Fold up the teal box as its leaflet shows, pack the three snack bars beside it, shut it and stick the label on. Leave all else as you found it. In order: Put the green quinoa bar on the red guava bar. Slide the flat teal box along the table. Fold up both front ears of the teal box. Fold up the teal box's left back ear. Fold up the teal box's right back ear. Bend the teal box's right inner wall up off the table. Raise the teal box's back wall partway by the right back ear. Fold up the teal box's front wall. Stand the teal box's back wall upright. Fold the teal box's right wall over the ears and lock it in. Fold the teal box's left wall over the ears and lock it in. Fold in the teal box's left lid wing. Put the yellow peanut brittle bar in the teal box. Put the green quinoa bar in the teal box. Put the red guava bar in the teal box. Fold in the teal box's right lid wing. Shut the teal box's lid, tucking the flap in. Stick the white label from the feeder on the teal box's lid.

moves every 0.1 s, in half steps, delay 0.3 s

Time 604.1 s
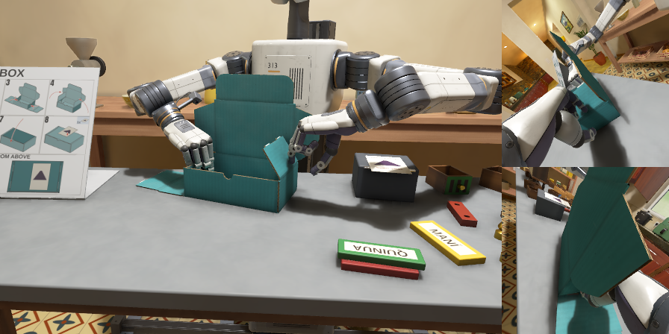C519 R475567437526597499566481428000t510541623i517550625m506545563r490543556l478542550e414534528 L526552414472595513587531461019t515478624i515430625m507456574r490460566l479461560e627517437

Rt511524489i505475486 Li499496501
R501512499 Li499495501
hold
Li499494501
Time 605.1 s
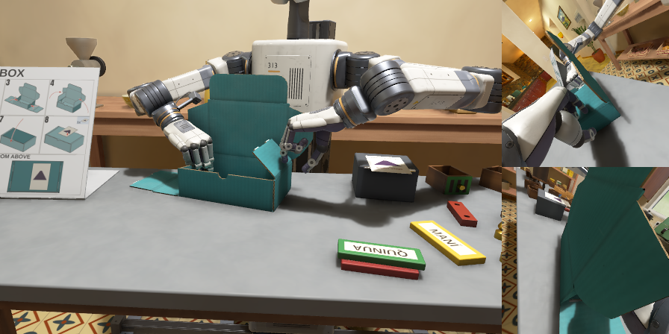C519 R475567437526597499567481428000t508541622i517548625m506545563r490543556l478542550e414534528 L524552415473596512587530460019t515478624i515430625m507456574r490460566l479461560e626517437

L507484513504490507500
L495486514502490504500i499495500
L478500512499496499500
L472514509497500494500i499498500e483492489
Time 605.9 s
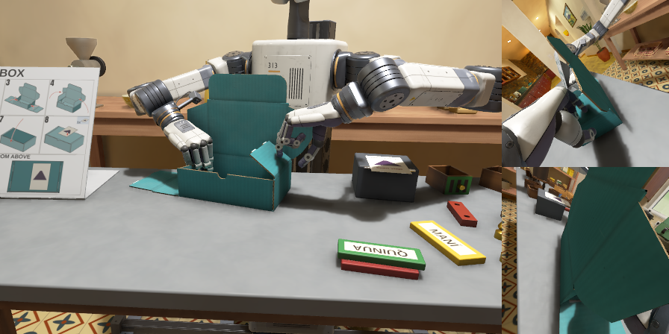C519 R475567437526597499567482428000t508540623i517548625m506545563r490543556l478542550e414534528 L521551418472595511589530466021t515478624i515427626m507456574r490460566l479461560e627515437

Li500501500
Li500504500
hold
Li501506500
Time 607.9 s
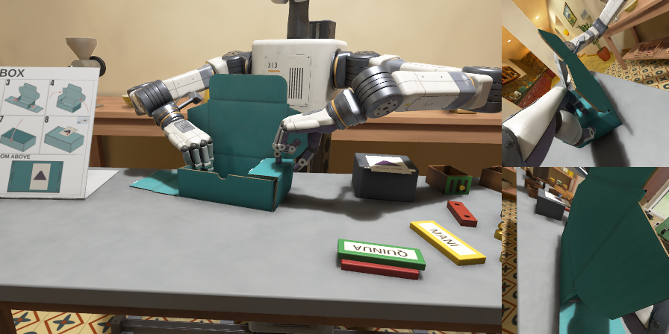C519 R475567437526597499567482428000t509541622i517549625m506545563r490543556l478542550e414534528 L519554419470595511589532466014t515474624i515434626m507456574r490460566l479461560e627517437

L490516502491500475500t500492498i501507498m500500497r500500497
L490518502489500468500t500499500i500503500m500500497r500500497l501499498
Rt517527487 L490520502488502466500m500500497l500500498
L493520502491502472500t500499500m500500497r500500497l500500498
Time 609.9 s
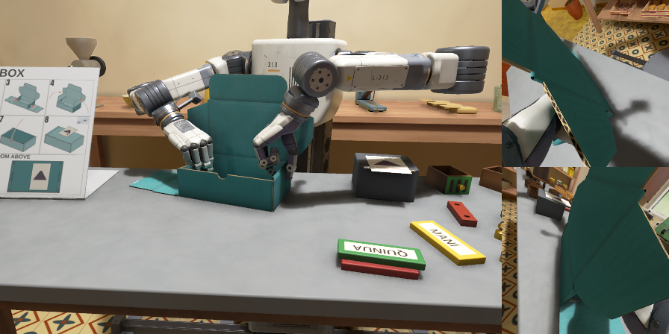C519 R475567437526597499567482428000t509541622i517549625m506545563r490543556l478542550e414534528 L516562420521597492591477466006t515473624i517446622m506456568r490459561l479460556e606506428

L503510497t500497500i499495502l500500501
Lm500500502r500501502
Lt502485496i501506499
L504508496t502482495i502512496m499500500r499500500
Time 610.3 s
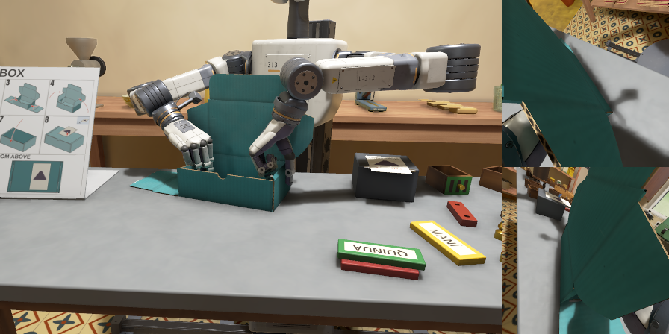C519 R475567437526597499567482428000t509541623i517549625m506545563r490543556l478542550e414534528 L516565420529595489589469466009t515473624i516443623m506456568r490458560l479460555e602506428

L504506496t502480494i502514495m500500499l501500499
L503504497t502481494i502514494m500500498r500499499
L503502497t502481494i503515494r500500499
L503498497t502481494i503516494r500500499l500500499
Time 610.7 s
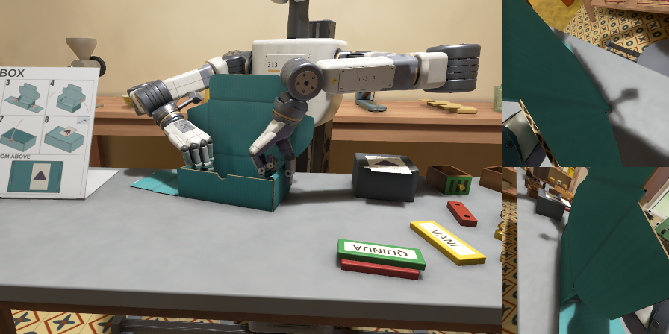C519 R475567437526597499567482428000t509541623i517549625m506545563r490543556l478542550e414534528 L516565420529595489589469466006t515471624i516443624m506456570r490459562l478460556e602506428

L503496497t502481494i503517493m500500499r500500499
L500494497t502480493i502520491
L500496497t502480492i503522490m500500499r500499499
Lt502479492i502523489l500500499
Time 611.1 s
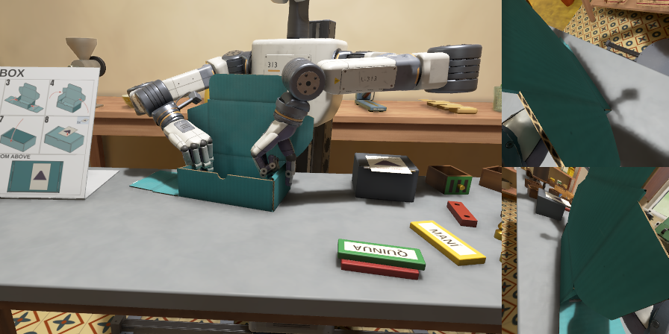C519 R475567437526597499567482428000t509541623i517549625m506545563r490543556l478542550e414534528 L517565419529595489589469466002t516467623i517443624m506456568r490459561l479460555e603506428

Lt500478491i498523488m500500499r500499499
Lt501477491i502524488r500500499
Lt504476490i505524488m500500499
L499500499502500504500t504474490i505526487r500500499l501499499
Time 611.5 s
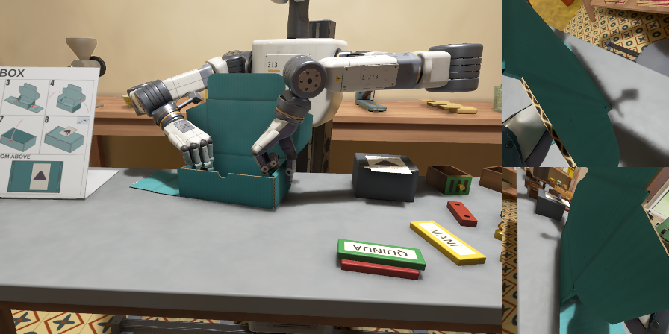C519 R475567437526597499567481428000t509541622i517549625m506545563r490543556l478542550e414534528 L517564419529595489589469466000t516465623i517445624m506456567r490458560l478460554e603506428

L501502499506500517500t504473489i505527486m500500499
L506502497511500529500t504471488i506527485
L507504496514500532500t505470486i506527484m500500498r500500499
L508506494512500531500t505468485i506527484
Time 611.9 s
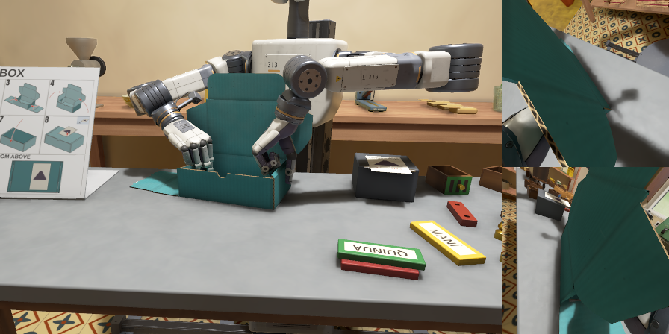C519 R475567437526597499567481428000t509541622i517549625m506545563r490543556l478542550e414534528 L517564419529595490589470466000t515465623i516446624m506456566r490458559l478460553e604506428

L506506494511500529500t505466484i506527483m500501499e543522516
L504508496510498524500t505464483i506527483r500499499l500500499e534514513
L504508496507498515500t505462482i506527483m500502500e521514509
L503510497m500502500e511512505
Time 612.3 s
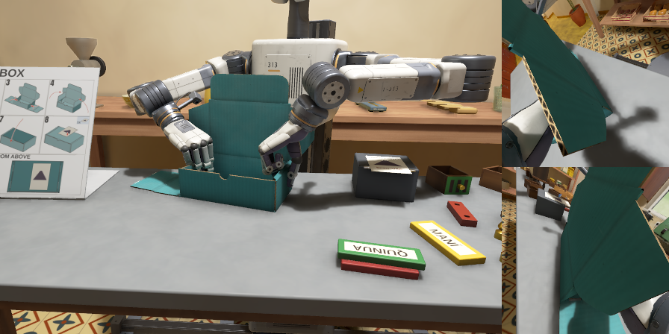C519 R475567437526597499567481428000t509541622i517550625m506545563r490543556l478542550e414534528 L518565419510599497593490464002t516467624i517449624m506453567r490458558l479459553e612511430

Lt506461480i507528481m500502500
Lt506461480i507529481r499500499
Lt506460479i507530480
Lt500495498i500499500m500500501r501500500l501500500
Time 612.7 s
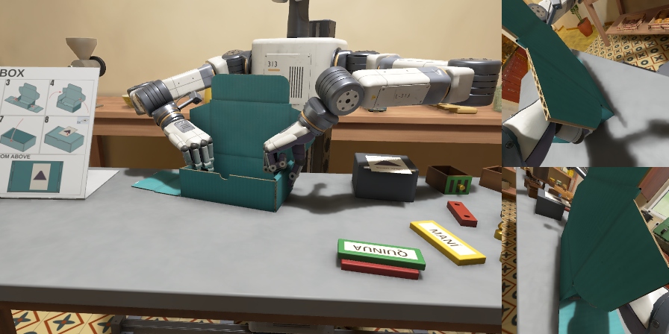C519 R475567437526597499567481428000t509541622i517550625m506545563r490543556l478542550e414533528 L518565419501600499593499464003t516468624i517450623m506450567r490457557l479459552e616513432

Lt498520499r501500500
Lt498521500i500501500
Lt498519499
Lt499505500
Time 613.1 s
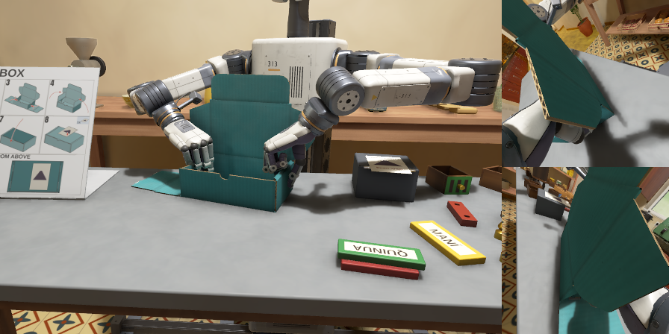C519 R475567437526597499567481428000t509541622i517550625m506545563r490543556l478542550e414533528 L518565419500600499593499464003t516468624i517449624m506449567r490457557l479459552e616513432

Lt500494501i500502499
Lt501490501
Lt501491501
hold
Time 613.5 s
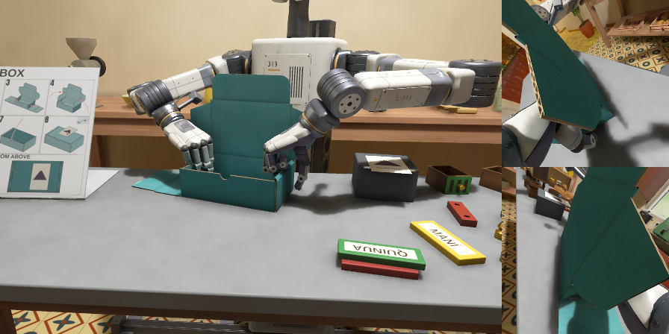C519 R475567437526597499567481428000t509541622i517550625m506545563r490543556l478542550e414533528 L518565419499600500593501464024t513487623i517448624m506449568r491457556l479459552e617513432

hold
hold
hold
L503510497
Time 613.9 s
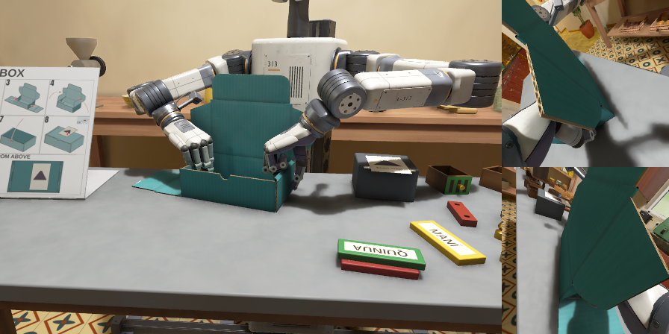C519 R475567437526597499567481428000t509541622i517550625m506545563r490543556l478542550e414533528 L518565419498600500593502464013t514477624i517448624m506449568r491457556l479459552e617513432

L503514497
L504516498
L506518497r500500502
Li500501500
hold
Lt500499499
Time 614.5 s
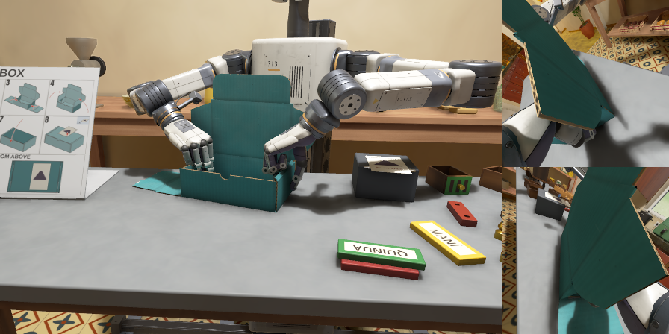C519 R475567437526597498567481428000t510541622i517550625m506545563r490543556l478542550e414533528 L518565419498600500593502464013t514477624i517448624m506449568r491457555l479459552e617514432

hold
Lt501499498
L503516497t501497498i500499500
L503522497t501495498r500501502
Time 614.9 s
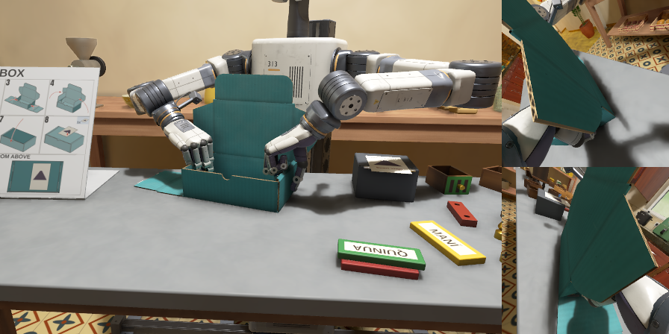C519 R475566437526597498567481428000t510541622i517550625m506545563r490543556l478542550e414533528 L518566419498600500593502464012t514477624i517449624m506449568r491457555l479459552e617514432

L503524497t501493498
L503528497
L504530498t500501502
Lt499501503
Lt499499503
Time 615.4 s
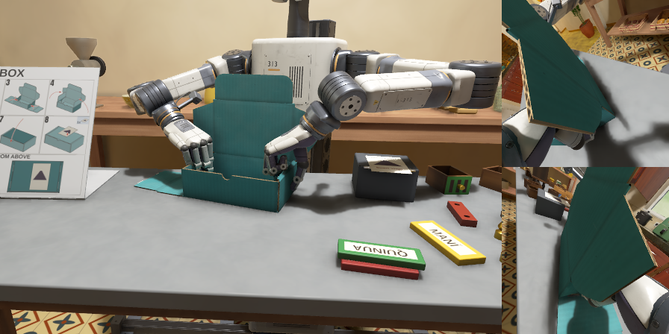C519 R475566437526597498567481428000t510541622i517550625m506545563r490543556l478542550e414533528 L518566419498600499593502464012t515476622i517449624m506449568r491457554l479459552e617514432

Lt500496502
Lt501494500
Lt501493498
Lt500496498r500500502
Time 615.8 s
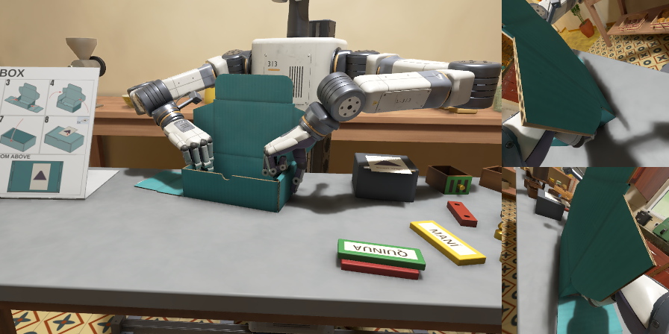C519 R475566437526597498567481428000t510541622i517550625m506545563r490543556l478542550e414533528 L517567419498600499593501464014t515478625i517449624m506449568r491457554l479459552e617514432

L506518497503500494500t500499500
L507508496501500487500t500501501r500500501
L507498496500502486500t500503501i500497500
L506488494498502484500t500505500i499496500
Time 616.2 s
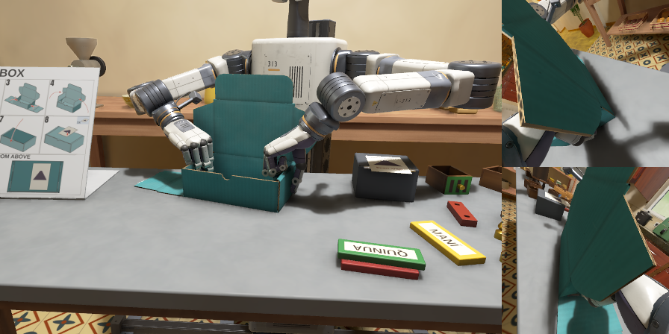C519 R475566437526597498567481428000t510541622i517550625m506545563r490543556l478542550e414533528 L518567419499600499593501464013t515477625i517449624m506449568r491457554l479459552e617514432

L503484497495502482500t500502499i498489501m500503502r500501502l500501502
L499490499492500479500t500498499i498487501r499502506l500501503
L494504500491500475500t500495499i498486501m500505504r499502505
L490518502488500469500t501494499i499489501m500503501r499502507l500501505e450476486
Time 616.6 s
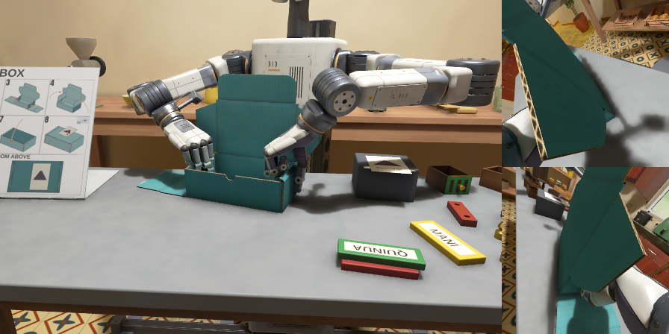C519 R475567437526597498567481428000t511541623i517551625m506545563r490543556l478542550e414533528 L519566418507600498593492463018t515480626i517446624m506449568r491457555l479459552e614512431

L490518502490500476500t500492499i499491501m500504503e456478488
Lt500487498i501508499m500503501r500500504
Lt501477495i503523494m500502499r500499500l501500500
L499504499t503465488i506536485m500500497r500500497l501500497
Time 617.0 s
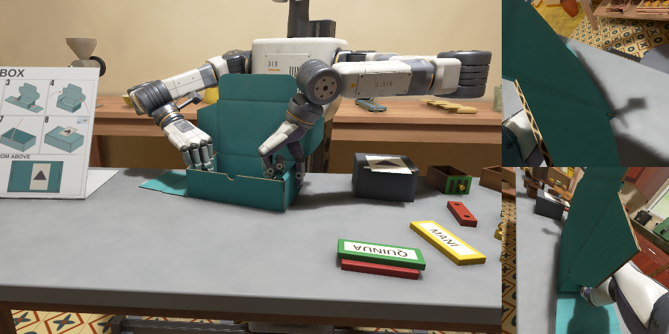C519 R475567437526597499566481428000t512541623i517551625m506545563r490543556l478542550e414533528 L519566418525597491590474464022t515480625i515432625m506454572r490459561l479460555e607508429

Lt504463484i506533483m500500497r500500497
Lt503470486i504520489m500500497r500500497
Lt503469484i504521488m500500497r500500497l500499498
L497500500t504466483i505524486m500500497l500499498
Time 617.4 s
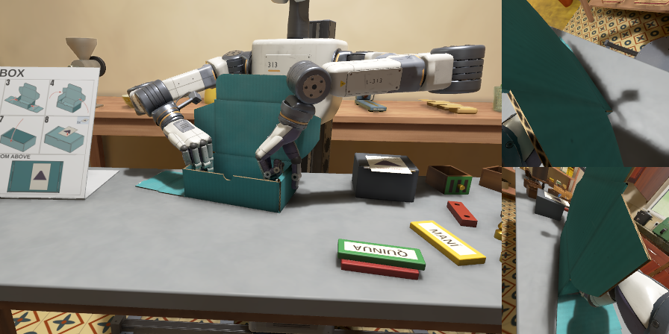C519 R475567437526597498566481428000t511541623i517550625m506545563r490543556l478542550e414534528 L519567418529595489588469465001t516468623i517446622m506457571r490459563l479461557e605506428

Lt504465483i505525486m500500497r500499497l500499498
L499498499m500500497l500499498
Lt504465482m500500497r500499498l500499498
L499498499i506526484m500500497r500499498l500499498
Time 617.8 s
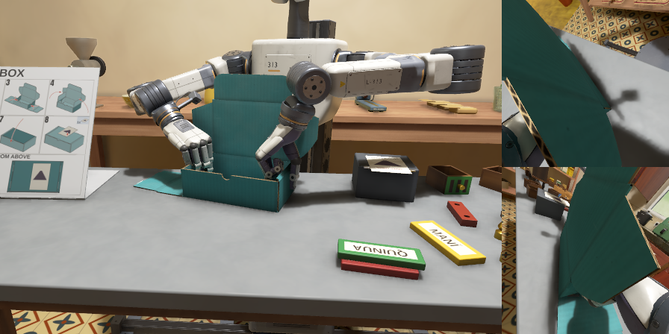C519 R475567437526597498567481428000t511541623i517550625m506545563r490543556l478542550e414534528 L519567418529595489588469465000t516465622i517447621m506456568r490459560l479460554e605506428

L499498499
L500496497
L500494497m500499498r499499499
L500494497
